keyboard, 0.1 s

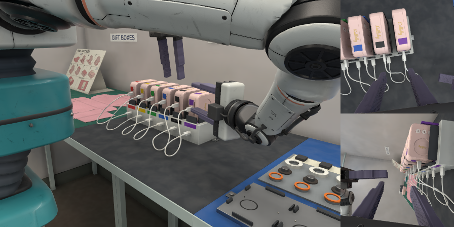R 73 162 715, -43 -1 90, -1 100 0, 60. L 11 114 840, 13 98 12, 68 0 -73, 50. Base. Camera 349, 0 28 96, 100 0 0

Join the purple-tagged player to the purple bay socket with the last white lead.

esc
